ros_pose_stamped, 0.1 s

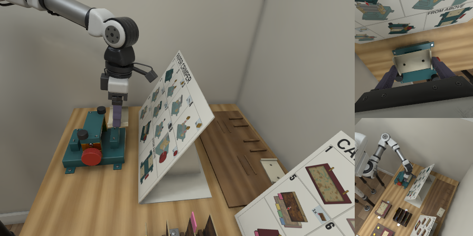R 555 127 141, -12 3 -99, -22 -98 0, 89. Base. Camera 490 -391 480, 37 74 -57, 91 -40 7
pose: {position: {x: 0.5554, y: 0.1271, z: 0.1405}, orientation: {x: -0.992, y: 0.111, z: 0.062, w: 0.006}}
gripper: {position: 0.0891}
base: {forward: 0.0000, left: 0.0000, turn_left: 0.000}

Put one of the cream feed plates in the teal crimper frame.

pose: {position: {x: 0.5423, y: 0.1298, z: 0.1038}, orientation: {x: -0.992, y: 0.111, z: 0.063, w: 0.007}}
gripper: {position: 0.0782}
base: {forward: 0.0001, left: 0.0002, turn_left: 0.000}
